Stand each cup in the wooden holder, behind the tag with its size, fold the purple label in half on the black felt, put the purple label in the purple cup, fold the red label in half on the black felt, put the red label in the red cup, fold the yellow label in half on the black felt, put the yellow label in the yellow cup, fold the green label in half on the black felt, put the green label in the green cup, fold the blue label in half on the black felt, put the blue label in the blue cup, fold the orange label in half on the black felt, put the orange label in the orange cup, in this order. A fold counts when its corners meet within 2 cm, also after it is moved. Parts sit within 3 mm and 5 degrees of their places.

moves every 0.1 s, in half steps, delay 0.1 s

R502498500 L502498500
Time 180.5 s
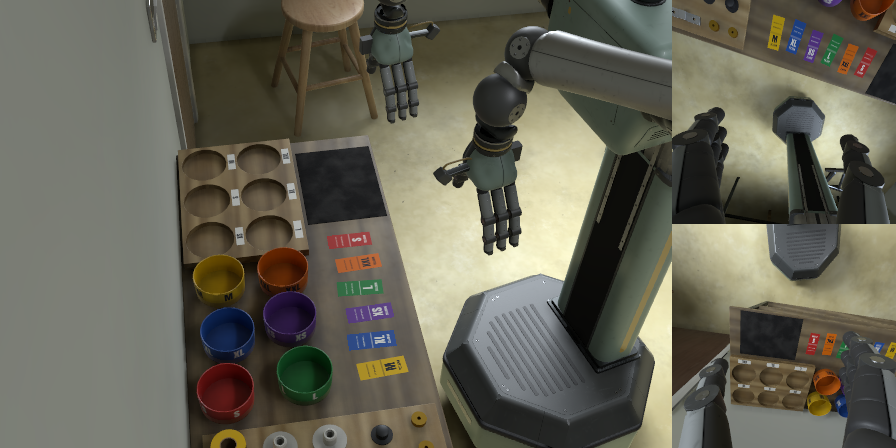C548 R531768584500600500536500407126t500425645i523574647m500574647r477574647e552677654 L565761498501600500463500593126t500576645i523426647m500426647r477426647e630675461

R502492500 L502492500
R502478500e498482498 L502480500e498482502
R502462500e498464498 L502462502e496464501
R504454501e498456498 L504454503e496456501
R504456503e498458498 L504456501e496458501
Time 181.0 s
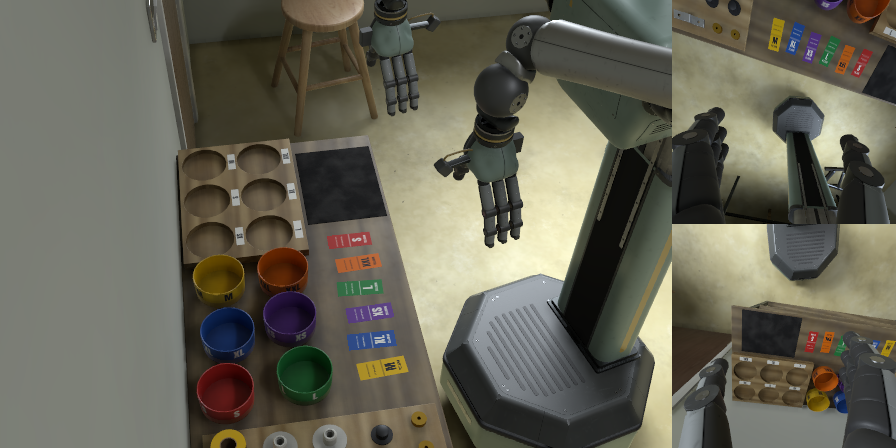C548 R530762583500600500536500407126t500425645i523574647m500574647r477574647e552673654 L565755498501600501463500593126t500576645i523426647m500426647r477426647e631671461

R502462502e496462497 L502464500e494462499
R502478500e495474495 L502476500e494474499
R502494500 L502492500
hold
hold
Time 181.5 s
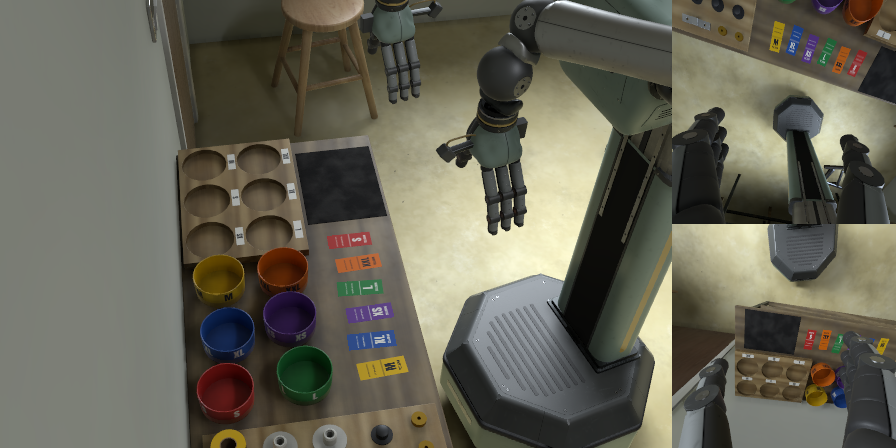C548 R531756584501600500536500407126t500425645i523574647m500574647r477574647e551664654 L565749498501600501463500593126t500576645i523426647m500426647r477426647e630662461

hold
hold
B503502502
B509509509
B518518518
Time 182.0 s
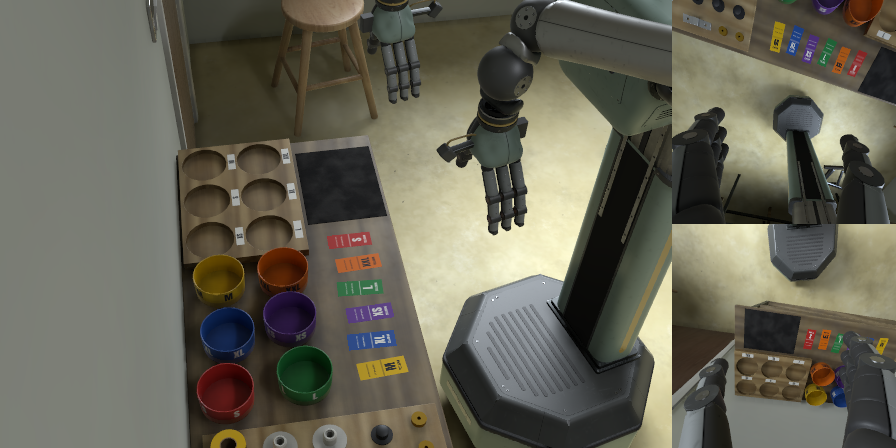C548 R530755583500600500537500407126t500425645i523574647m500574647r477574647e551665653 L566748497500600500462500593126t500576645i523426647m500426647r477426647e630663461

B527527526
B534534533
B540540539
B543544542
B544546544
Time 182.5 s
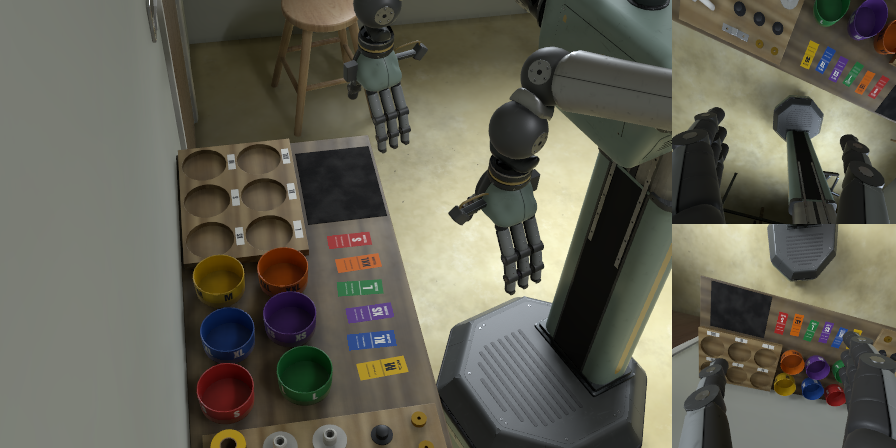C548 R521756539501600500549500413126t500425645i523574647m500574647r477574647e532665612 L567749459501600501450500587126t500576645i523426647m500426647r477426647e637663432

B543545543
B542543542
B538539538
B533534533
B526526526
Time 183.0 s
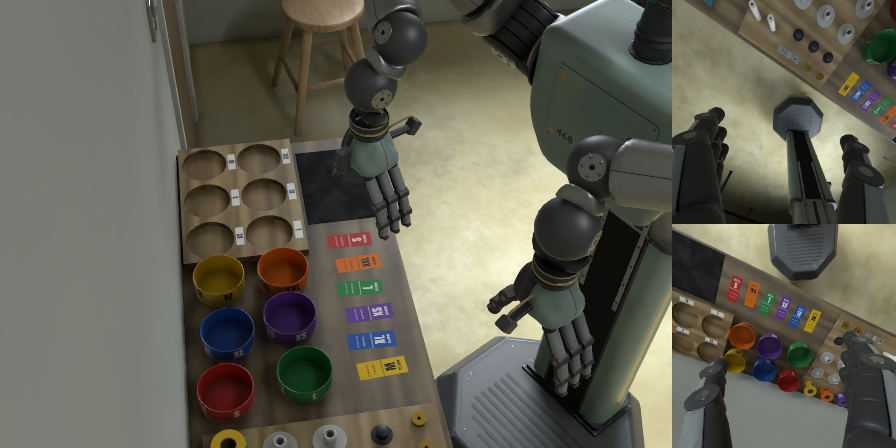C548 R518756491500600501561500421126t500425645i523574647m500574647r477574647e518664565 L576749419500600501438499578126t500576645i523426647m500426647r477426647e649663403

B517517518
B508508509
hold
hold
hold
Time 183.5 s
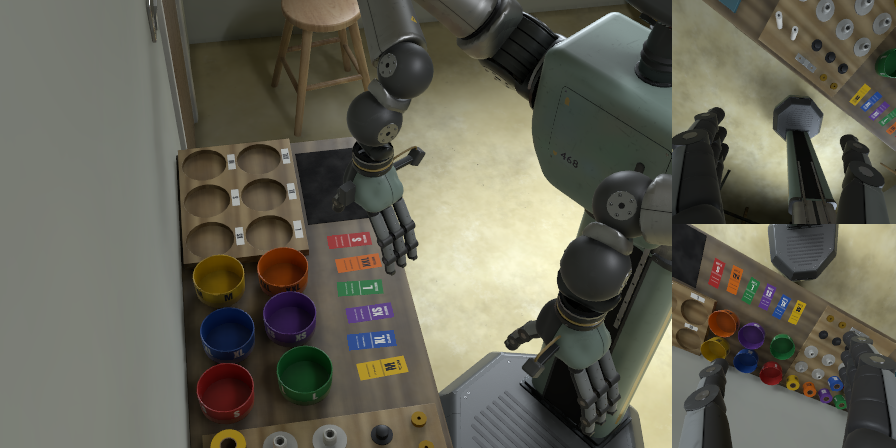C548 R519755482500600501564500423126t500425645i523574647m500574647r477574647e516665555 L579748411500600501435500576126t500576645i523426647m500426647r477426647e652662397

hold
hold
hold
hold
hold
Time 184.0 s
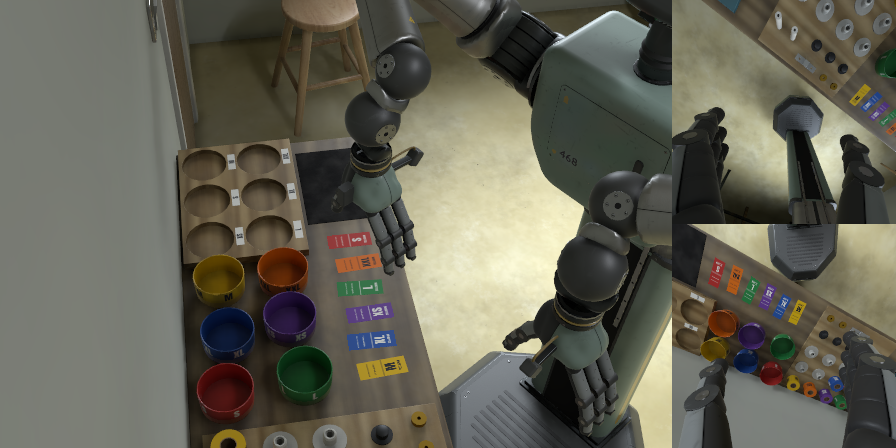C548 R518756481500600501564500423126t500425645i523574647m500574647r477574647e516665554 L578749410501600501435500576126t500576645i523426647m500426647r477426647e652663397

hold
R491518495500496500500
R478540485500492500500t500501500
R467562475500490500500t500507502i500497501m500497501r500497501
R458574470500488500500t500501500i500499500m500499500r500499500
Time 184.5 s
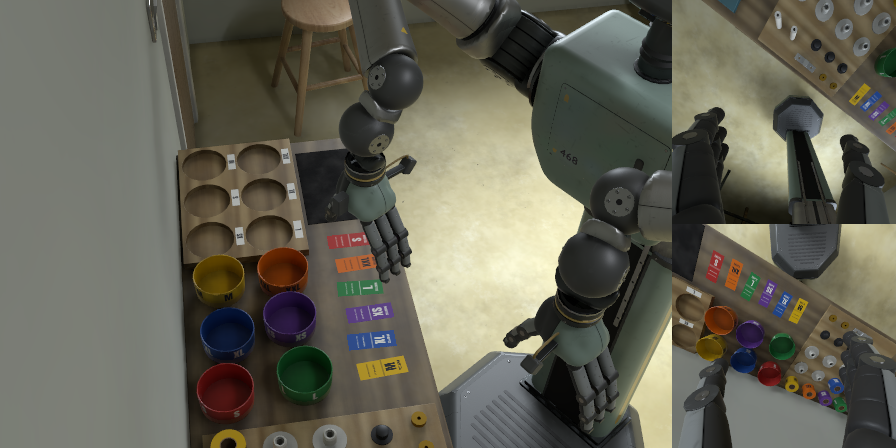C548 R515761479500600501567500426126t500425645i523574647m500574647r477574647e515666552 L579748411500600501435500576126t500576645i523426647m500426647r477426647e652663397

R454582467498484500500t500503501i500498501m500498501r500498501e466554453
R456582470498484502500t500511503i500494502m500494502r500494502e468558455
R454584469498484502500t500499500i500500499m500500499r500500499e468566455
R454584467498486502500t500504501i500498500m500498500r500498500e470572455
R458586470498486500500t500495497i500503498m500503498r500503498e478566455
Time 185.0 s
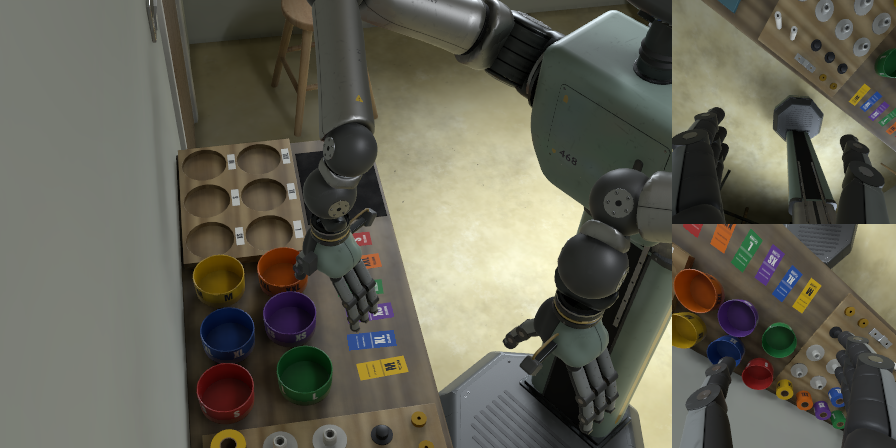C548 R502784470501600501577500436120t500431647i523569648m500569648r477569648e507680540 L578748411500600501435500576126t500576645i523426647m500426647r477426647e652662397

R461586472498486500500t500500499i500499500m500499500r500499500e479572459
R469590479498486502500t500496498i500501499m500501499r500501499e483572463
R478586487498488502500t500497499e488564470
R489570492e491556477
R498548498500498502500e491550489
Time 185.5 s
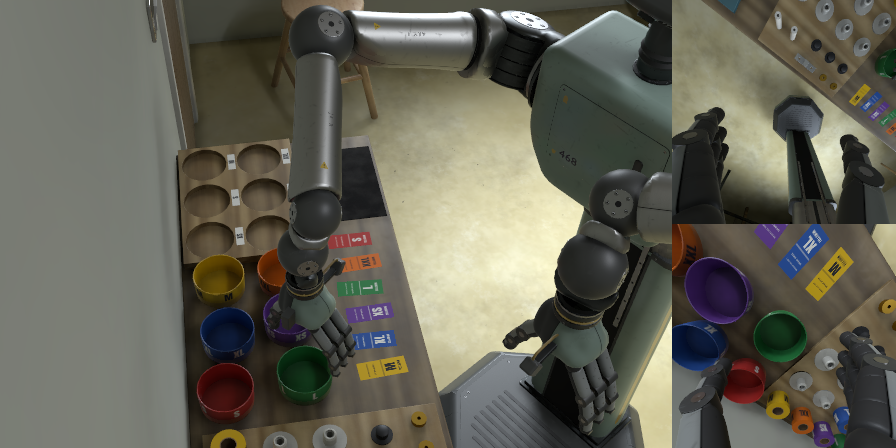C548 R493810464501600500584499445124t500428645i523570647m500570647r477570647e501701529 L578748411500600501435500576126t500576645i523426647m500426647r477426647e652662397

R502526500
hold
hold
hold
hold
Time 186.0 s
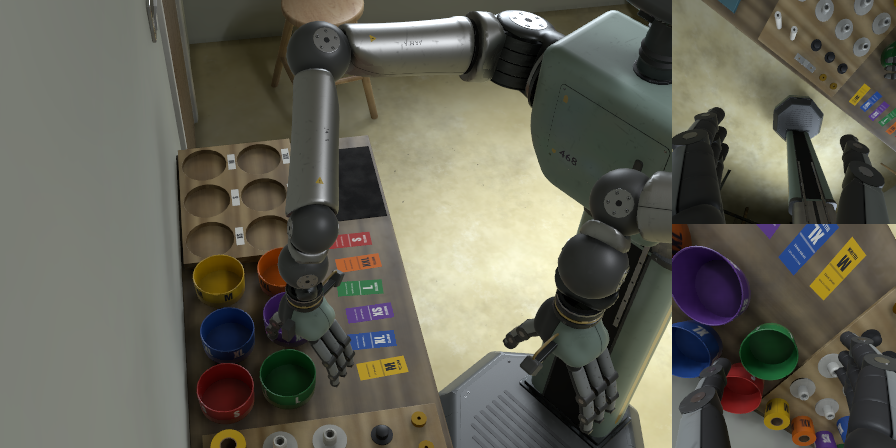C548 R493813464500600500584500446125t500428645i523571646m500571646r477571646e500705529 L578748411500600501435500576126t500576645i523426647m500426647r477426647e652662397

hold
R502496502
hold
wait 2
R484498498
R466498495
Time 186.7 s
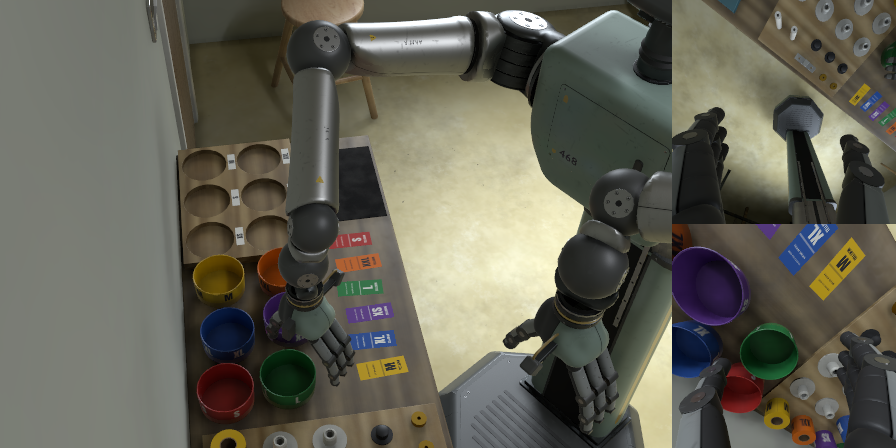C548 R493813464500600500584500446125t500428645i523571646m500571646r477571646e500705529 L578748411500600501435500576126t500576645i523426647m500426647r477426647e652662397

R462500495
R466500495498500500500
R480498497
R494496501
hold
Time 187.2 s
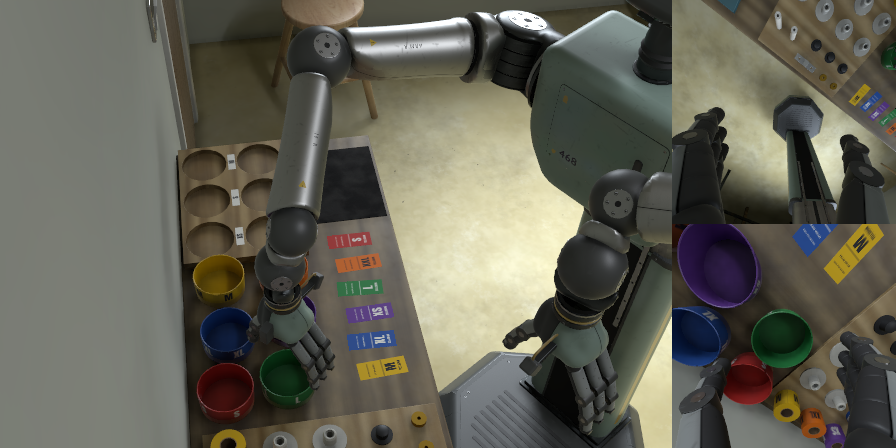C548 R485813462500600499584499446125t500428645i523571646m500571646r477571646e501706527 L578749411500600501435500576126t500576645i523426647m500426647r477426647e652662397

R502498502
R502502502
R502522502
R500542502502500500500
R500552502
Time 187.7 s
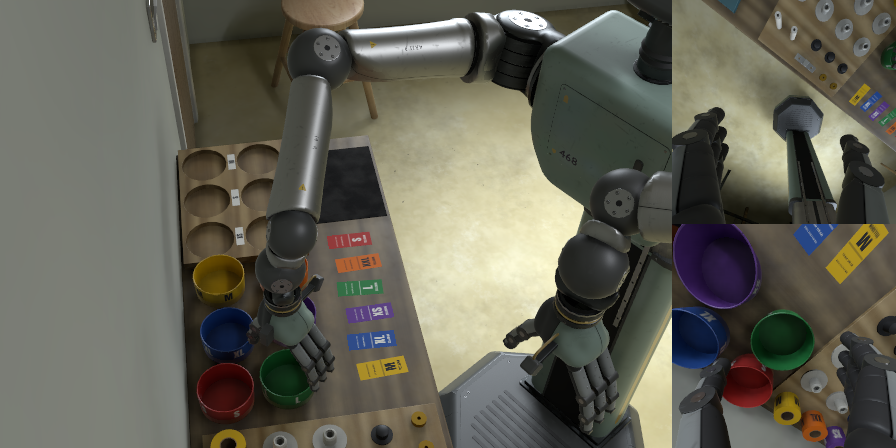C548 R485816463500600500584500446125t500428645i523571646m500571646r477571646e501707527 L579748411500600501435500576126t500576645i523426647m500426647r477426647e652662397

R502552500
R502548502
R502540502e501538490
R502520502e498526498
Re500516500
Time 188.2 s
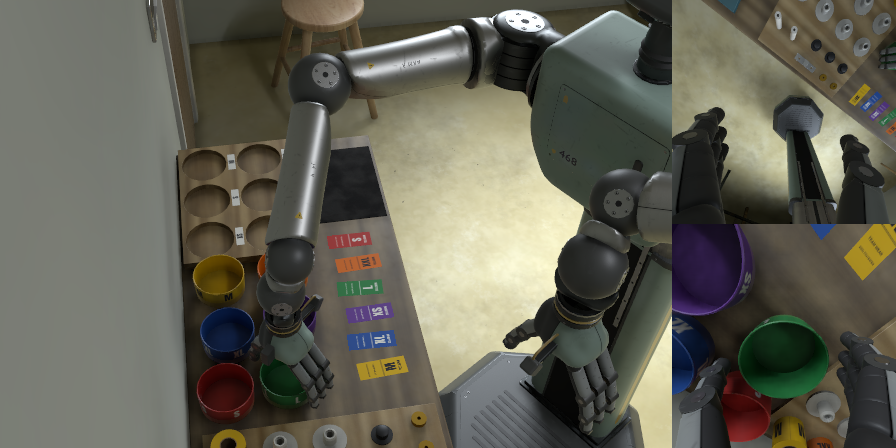C548 R485829463500600501584500446125t500428645i523571646m500571646r477571646e500717524 L578748411500600501435500576126t500576645i523426647m500426647r477426647e652662397

hold
hold
Rt500501499i500498500m500498500r500498500
Rt500505499i500494500m500494500r500494500
Rt500508500i500491500m500491500r500491500
Rt500510500i500490500m500490500r500490500
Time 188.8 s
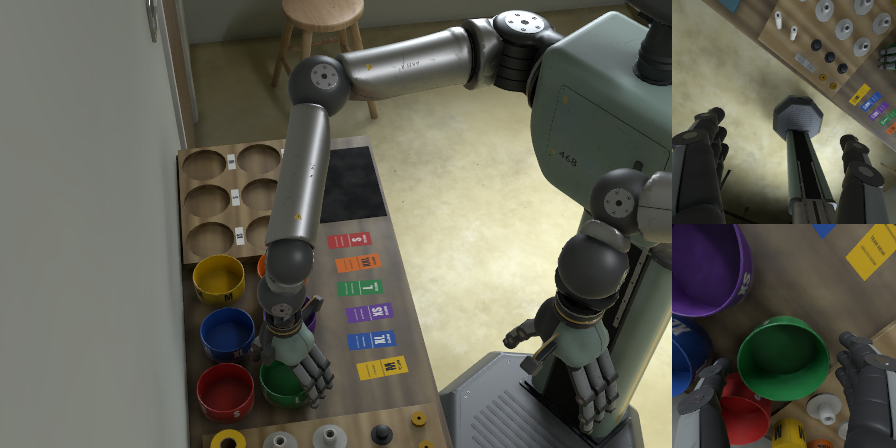C548 R485829463500600500584500446117t500431645i523566647m500566647r477566647e500718525 L578748411500600501435500576126t500576645i523426647m500426647r477426647e652663397

Rt500510500i500490500m500490500r500490500
Rt500508500i500490500m500490500r500490500
Rt500506500i500489500m500489500r500489500
Rt500506500i500495500m500495500r500495500
Rt500494500i500495500m500501500r500495500
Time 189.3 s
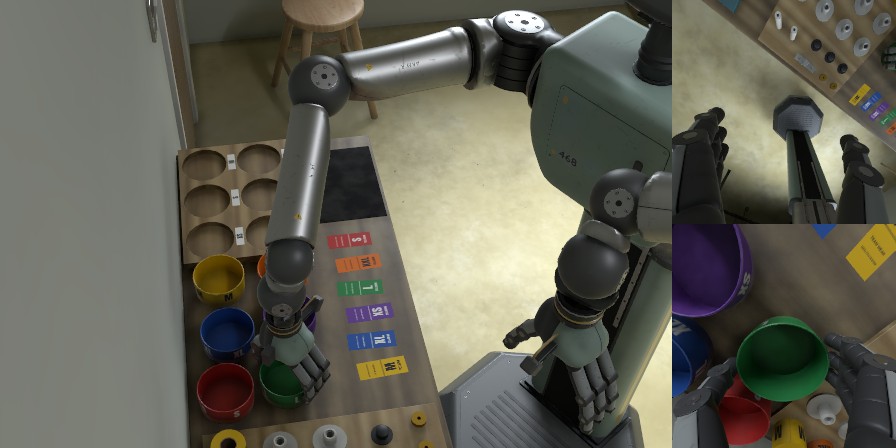C548 R485829463500600500584500446095t500441645i523552647m500554646r477552647e500718525 L578749411500600501435500576126t500576645i523426647m500426647r477426647e652663397

Rt500499500i500499500m500498500r500499500
Rt500505501i500497500m500495501r500497500
Rt500514501i500493500m500491501r500493500
R502496500t500514501m500491500
R502474500t500514500i500492500m500490500r500492500
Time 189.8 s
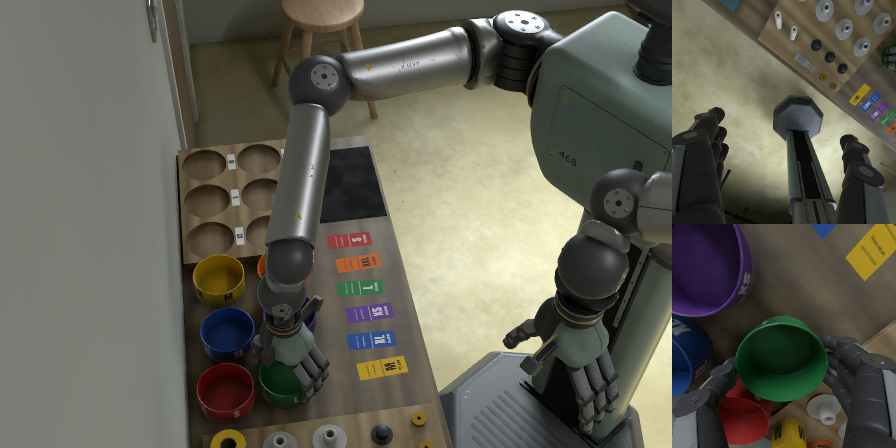C548 R485829463500600500584500446093t500441645i523548646m500552647r477548646e500718525 L578749411500600501435500576126t500576645i523426647m500426647r477426647e652663397

R502450502m500490500
R501428508r500492500
R499420520t500513501
R493436552e493456550
R488464583
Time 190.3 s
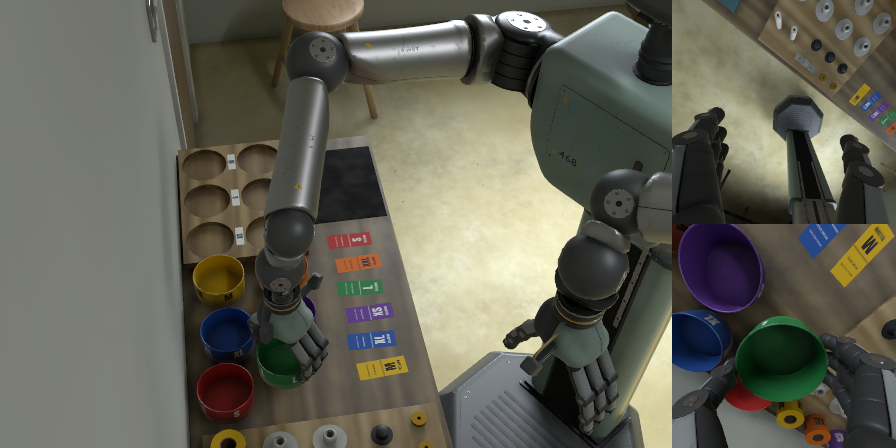C548 R484813465500600500584500446093t500441645i523547647m500552646r477548647e500710529 L579749411500600501435500576126t500576645i523426647m500426647r477426647e652663397

R486486603500500500500
R485496609
R485500609
R485498605
R485498607e510498590
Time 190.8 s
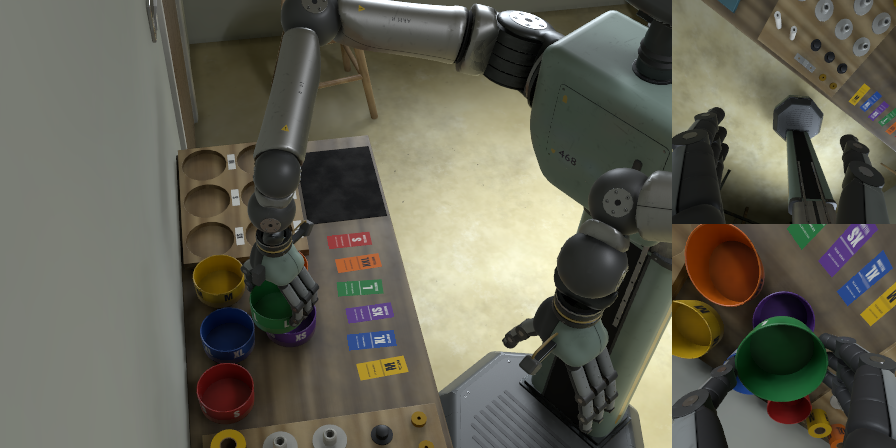C548 R479811496500600500584500446093t500441645i523547647m500552646r477547647e497706560 L578748411500600501435500576126t500576645i523426647m500426647r477426647e652663397

R485498607e514504589
R485498605e518522591
R485500605
R485500607
R485498605
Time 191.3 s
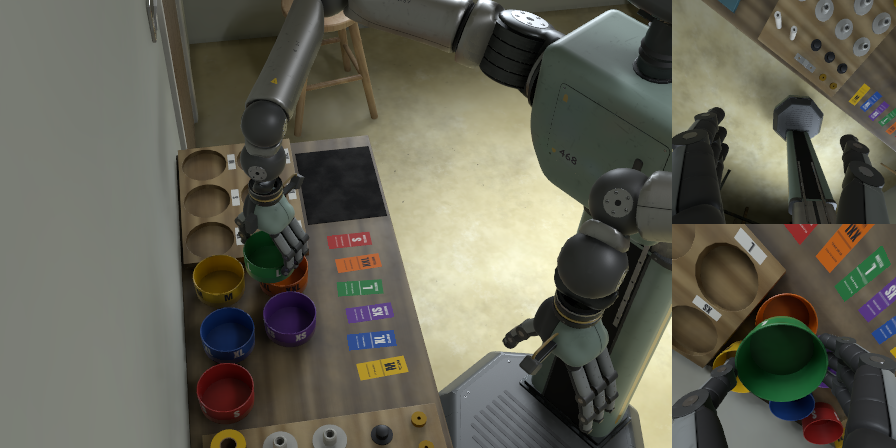C548 R475811522500600500584500446093t500441645i523547647m500552646r477547647e502709581 L578748411500600501435500576126t500576645i523426647m500426647r477426647e652662397

R485496605
R486500601500500502500
R488518587
R491538565
R497546534
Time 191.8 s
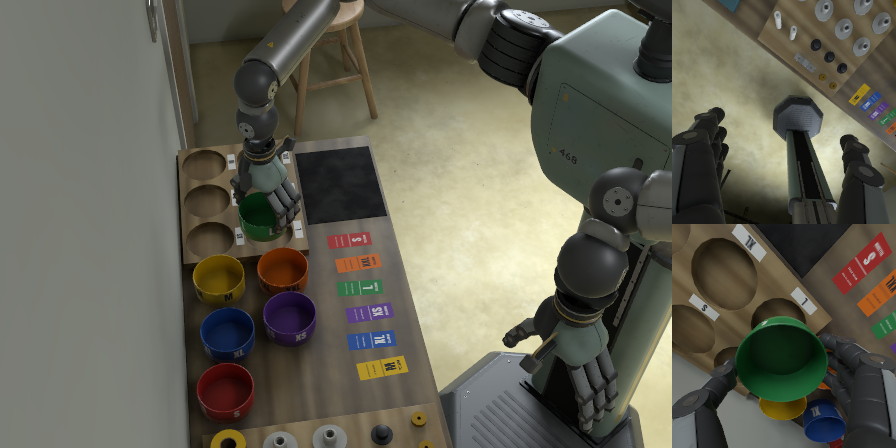C548 R471814548500600499584500446093t500441645i523547647m500552646r477547647e512716602 L578748411500600501435500576126t500576645i523426647m500426647r477426647e652662397

R501542510
R502524500e493510493
hold
hold
hold
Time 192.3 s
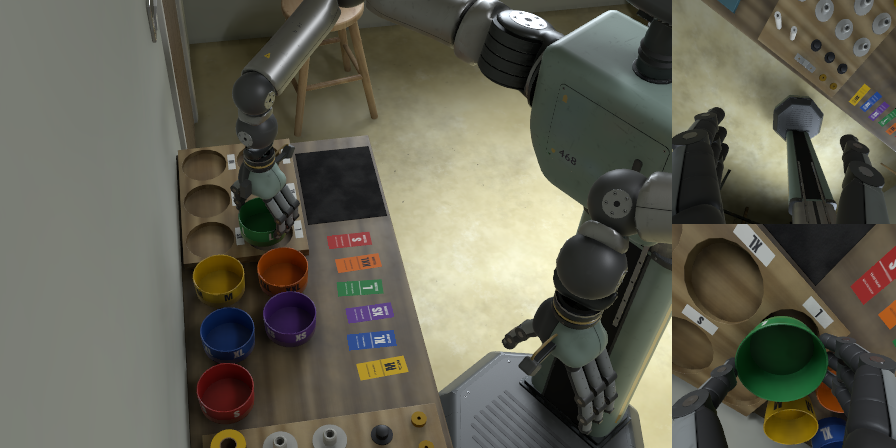C548 R471822551500600500584500446093t500441645i523547647m500552646r477547647e513719603 L578749411501600501435500576126t500576645i523426647m500426647r477426647e652663397

hold
R502498498
R503498496
R503498496
hold
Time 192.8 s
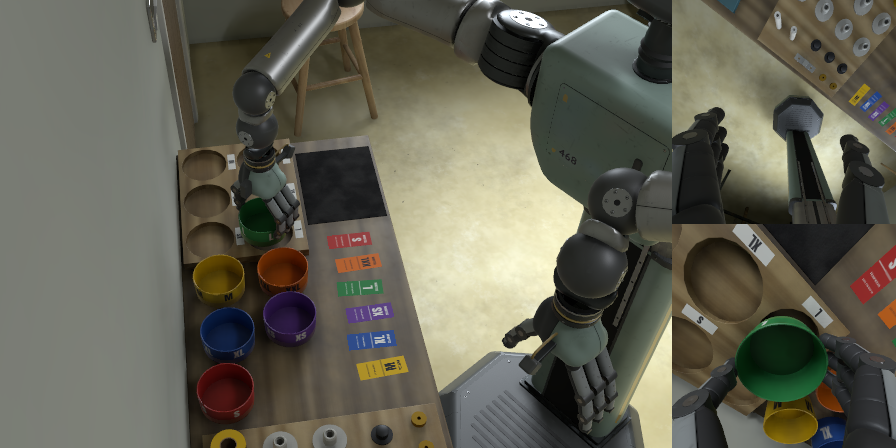C548 R471822550500600500584500446093t500441645i523547647m500552646r477547647e512719603 L578748411501600501435500576126t500576645i523426647m500426647r477426647e652663397

hold
hold
R506498501
R510500499
R512500500
R514500502
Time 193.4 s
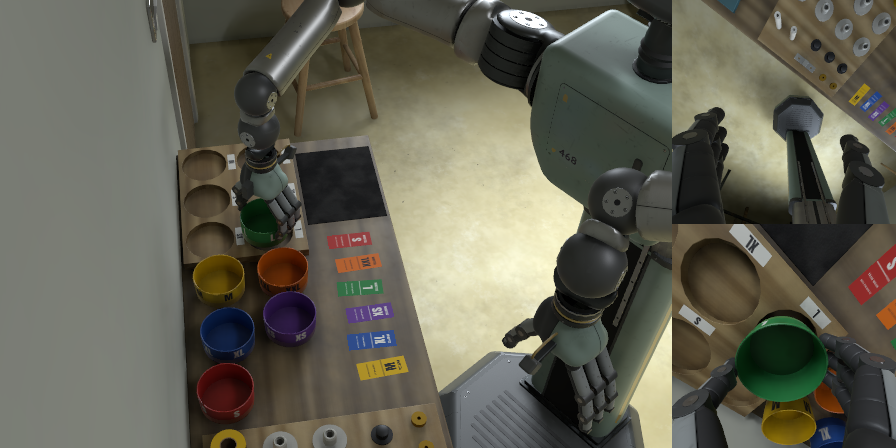C548 R472822550500600500584500446093t500441645i523547647m500552646r477547647e513719603 L578748411501600501435500576126t500576645i523426647m500426647r477426647e652663397

R514500502
R508504499
R504508499
R502510500
R502508500
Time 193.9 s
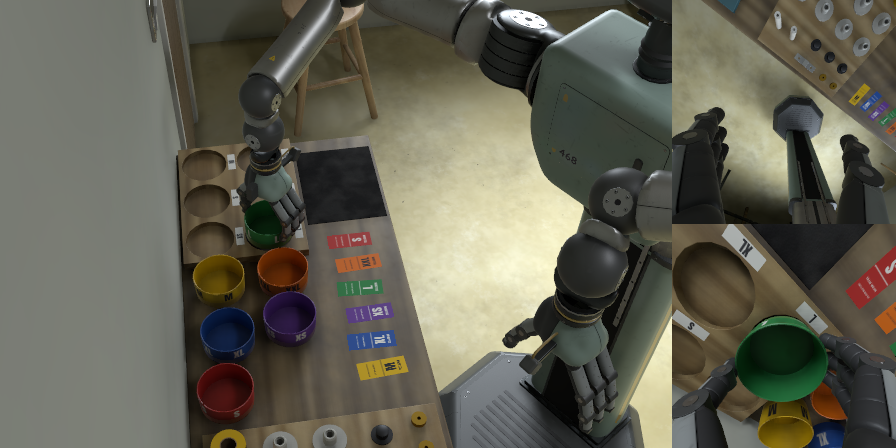C548 R473824551500600500584500446093t500441645i523547647m500552646r477547647e513720604 L578748411500600501435500576126t500576645i523426647m500426647r477426647e652663397

R504508501
R504508501
R502510500
R502510498
R502508498
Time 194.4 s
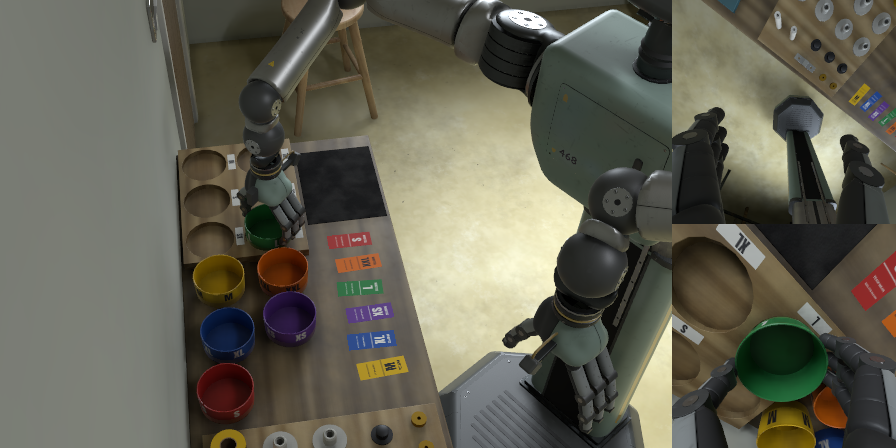C548 R473827551500600500584500446093t500441645i523547646m500552646r477547646e512720603 L578748411500600501435500576126t500576645i523426647m500426647r477426647e652663397

R502498500
R504496501
hold
hold
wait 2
Rt500512501i500495500m500493500r500495500
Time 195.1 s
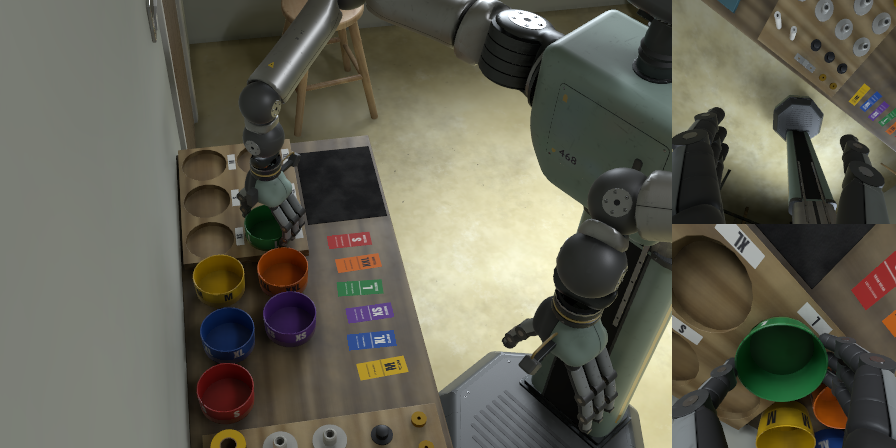C548 R473827550500600500584500446093t500441645i523547646m500552646r477547646e512720603 L578748411501600501435500576126t500576645i523426647m500426647r477426647e652663397

Rt500504501i500498500m500497500r500498500
Rt500499500i500501500m500501500r500501500
hold
Ri500501500m500501500r500501500
Rt500499500i500501500m500501500r500501500
Rt500498500i500503500m500503500r500503500
Rt500495500i500508500m500506500r500508500
Rt500495500i500511500m500507500r500511500
Rt500499500m500504500
Rt500502500
Rt500503501
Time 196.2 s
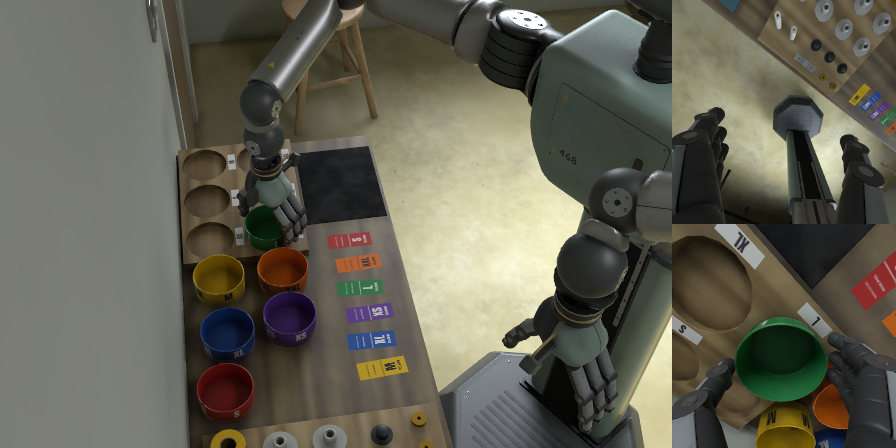C548 R473827550500600500584500446108t500435644i523558647m500560646r477559647e512720603 L578748411500600501435500576126t500576645i523426647m500426647r477426647e652663397

R502496500
R502484500t500501500
R502468500t500501500
R504456499
R505450497
R507448481
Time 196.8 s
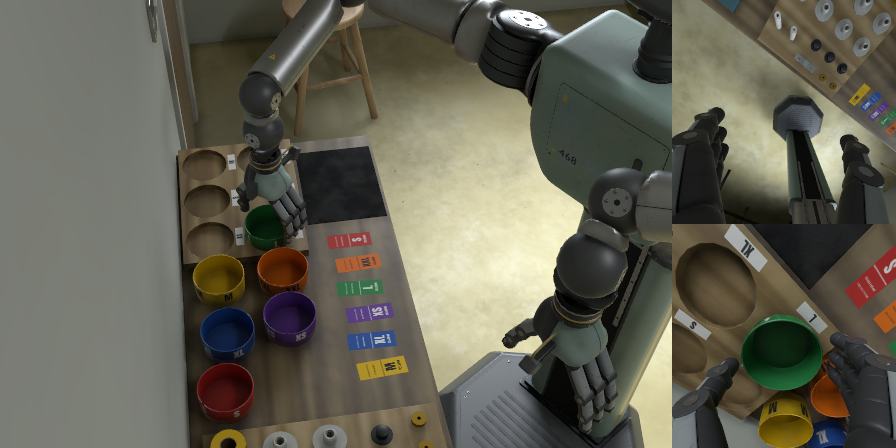C548 R473820550500600500584500446104t500438645i523560647m500560646r477560647e514719605 L578748411501600501435500576126t500576645i523426647m500426647r477426647e652663397

R510450457
R514472429
R519494406
R522504396
R523506394
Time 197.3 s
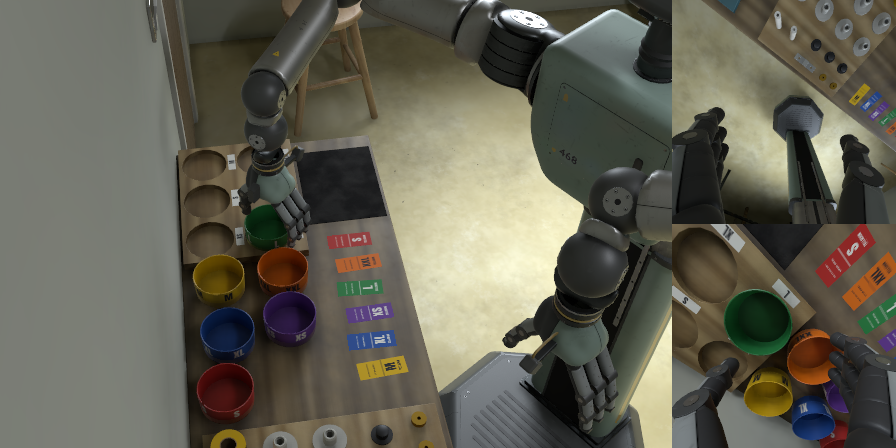C548 R476813533500600500584500446104t500438645i523560647m500560646r477560647e506716592 L578748411501600501435500576126t500576645i523426647m500426647r477426647e652663397

R522506396
R522506396500500500500
R524506400e471492405
R521504404e477490404
R517502422e484496423
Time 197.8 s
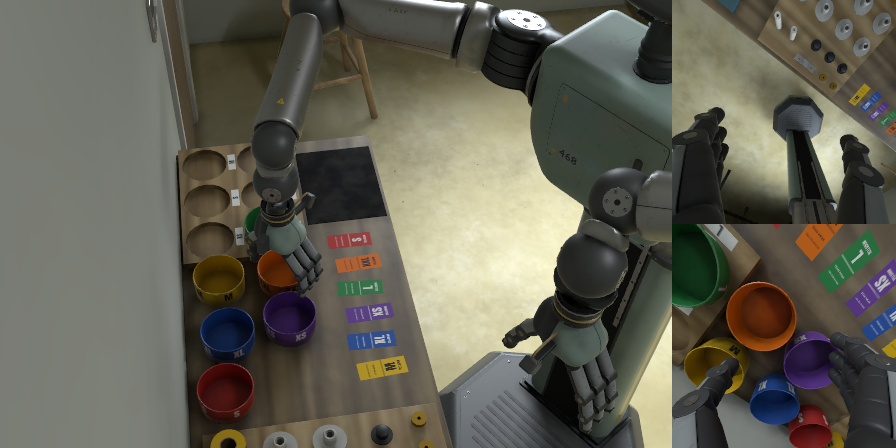C548 R482815505500600501584501446104t500438645i523560647m500560646r477560647e498714568 L578748411501600501435500576126t500576645i523426647m500426647r477426647e652662397

R514502443
R510502471
hold
R502498502
hold
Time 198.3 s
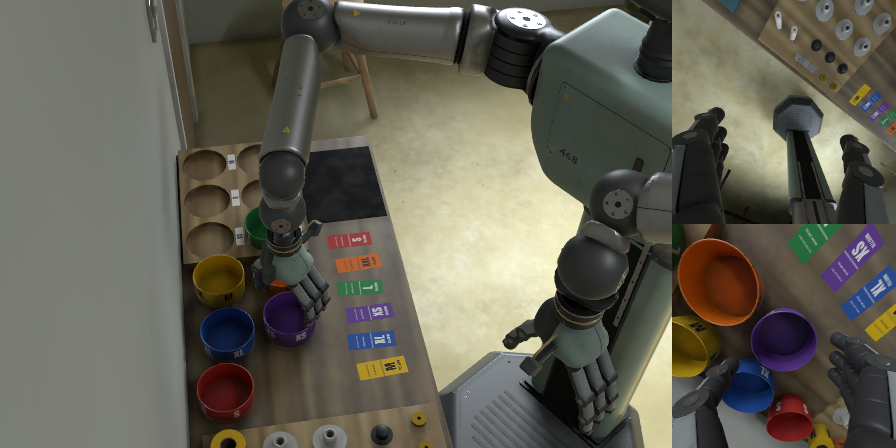C548 R484816495500600500584501446104t500438645i523560647m500560646r477560647e497714561 L578749411500600501435500576126t500576645i523426647m500426647r477426647e652662396

hold
hold
R502498502
hold
hold
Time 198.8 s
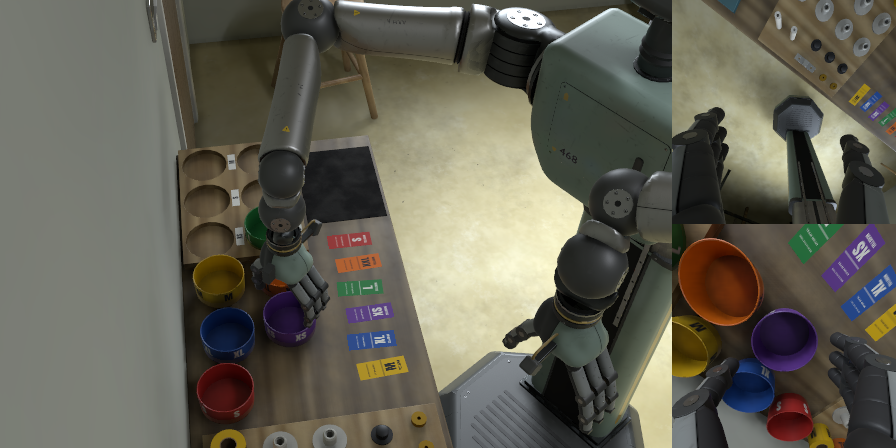C548 R484816495500600500584500446104t500438645i523560647m500560646r477560647e497714561 L578749411500600501435500576126t500576645i523426647m500426647r477426647e652662396

R502498502
hold
hold
R504514501t500497500i500503500m500503500r500503500
R506532501
R506542501
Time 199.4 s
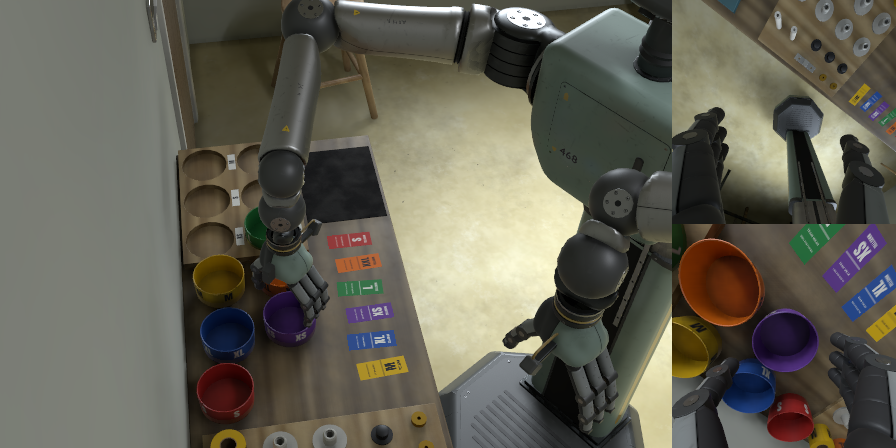C548 R484818495500600500584500446107t500437645i523561647m500561647r477562647e496716561 L578748411500600501435500576126t500576645i523426647m500426647r477426647e652662396

R504544501500502500500
R504538501
R504530501
R502518500
hold
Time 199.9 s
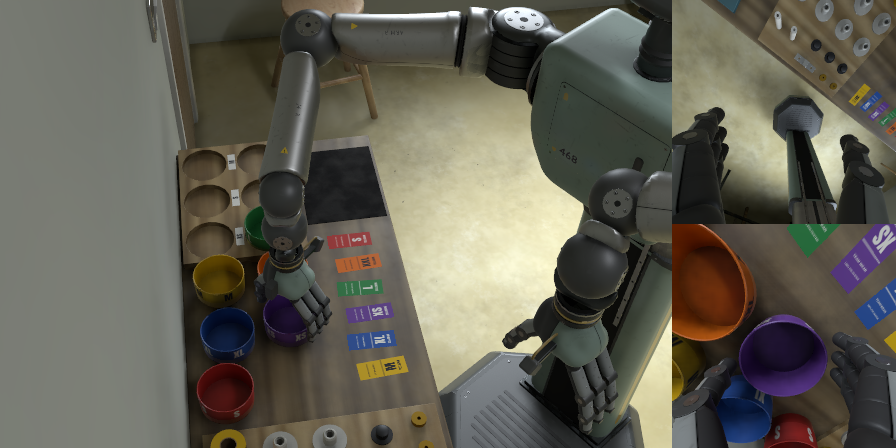C548 R485829495500600501584500445110t500435645i523562647m500563647r477563647e496721558 L578749411500600501435500576126t500576645i523426647m500426647r477426647e652662396

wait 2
Rt500506500i500497500m500496500r500497500
Rt500509500i500493500m500493500r500493500
Rt500512500i500490500m500490500r500490500
Rt500509500i500489500m500489500r500489500
Rt500505500i500489500m500496500r500489500
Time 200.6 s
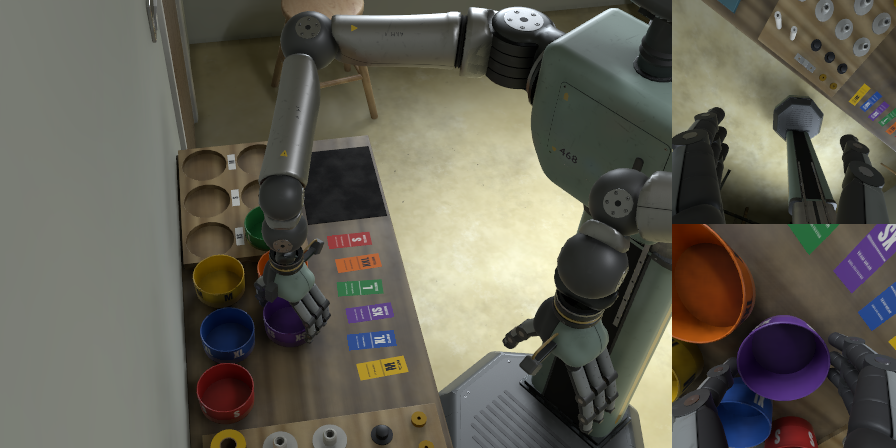C548 R485829495500600500584500445094t500444645i523554647m500556646r477555647e496721558 L578748411500600501435500576126t500576645i523426647m500426647r477426647e652662396

Rt500498501i500501500m500498500r500501500
Rt500504502i500502501m500496501r500502501
Rt500509502i500500501m500495501r500501501
R502486502i500497500r500497500
R502462502t500511500i500493500m500490501r500493500
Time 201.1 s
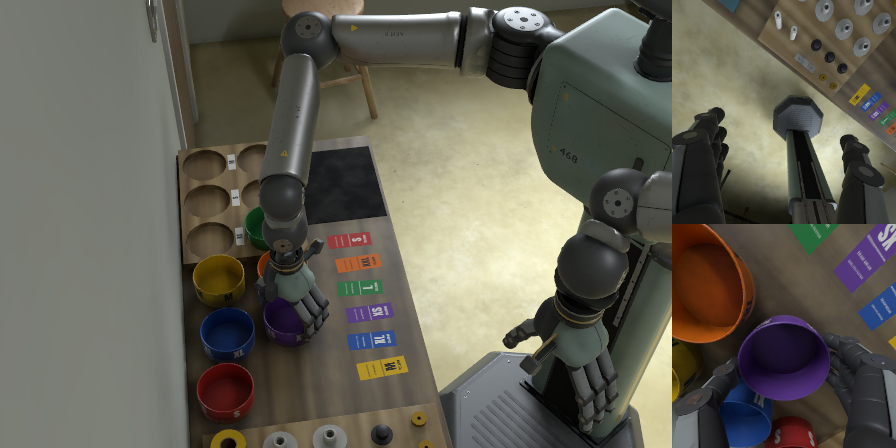C548 R485829495500600500584501445093t500444646i523552647m500555647r477552647e496721558 L578748411500600501435500576126t500576645i523426647m500426647r477426647e652662396

R499438504m500488501
R497420508t500510500i500494500m500488500e503458519
R482426526t500511500m500489500
R460452553500498498500m500490500
R441476573
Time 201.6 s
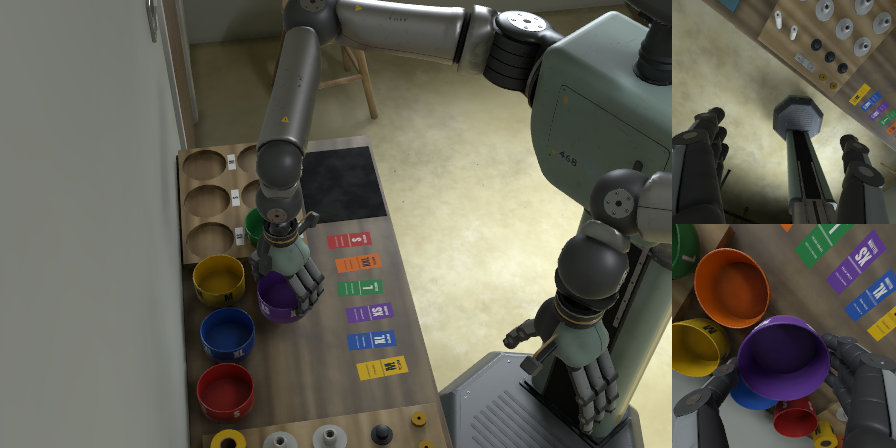C548 R480812501500600500584500446092t500444645i523550647m500554646r477550647e498712567 L579748411500600501435500576126t500576645i523426647m500426647r477426647e652663397

R434492582500500500500
R432498583
R434500584e509502534
R436498582e509496525
R436498580
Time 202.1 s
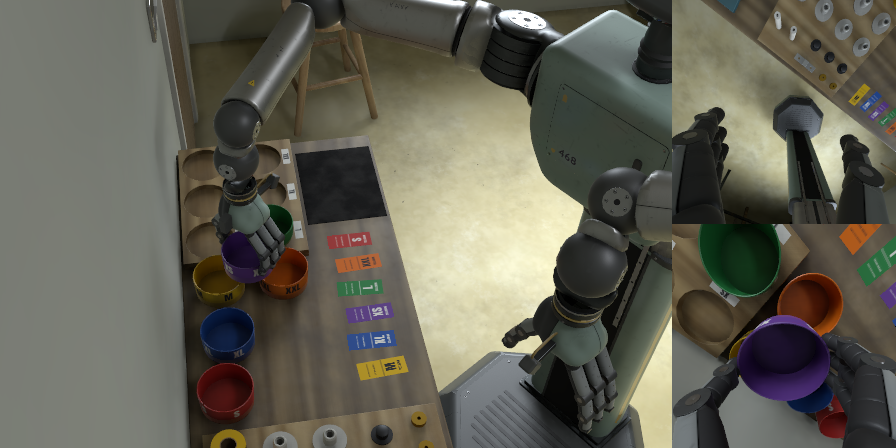C548 R463811521501600500584499446092t500444645i523550647m500554646r477550647e500713578 L578748411501600501435500576126t500576645i523426647m500426647r477426647e652663397

R434498582
R432498583
R441510575
R454530558
R471542536
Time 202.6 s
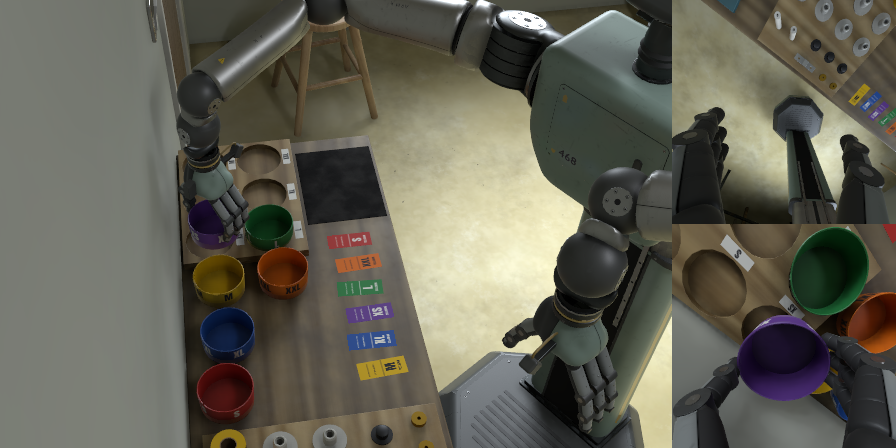C548 R444814544501600500584499446092t500444645i523550647m500554646r477550647e501715582 L578748411500600501435500576126t500576645i523426647m500426647r477426647e652663397

R488546516
R500532502
R504514499
hold
hold
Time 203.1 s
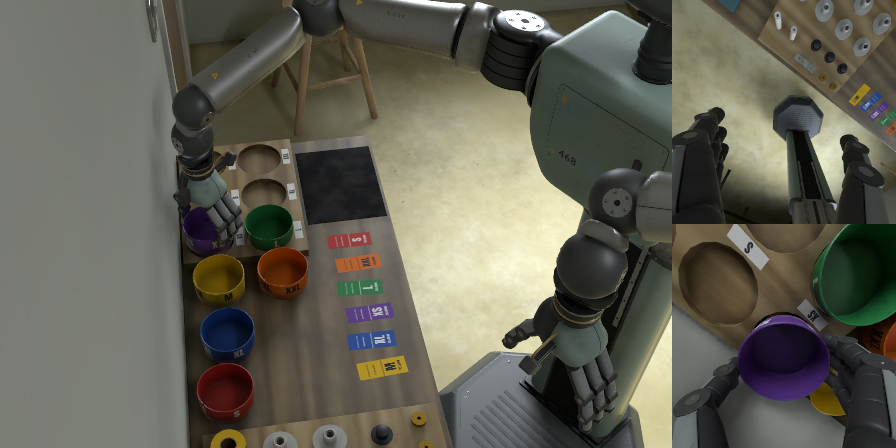C548 R442822546501600500584500446092t500444645i523550647m500554646r477550647e501718580 L578748411501600501435500576126t500576645i523426647m500426647r477426647e652663397

hold
hold
hold
R504496499
hold
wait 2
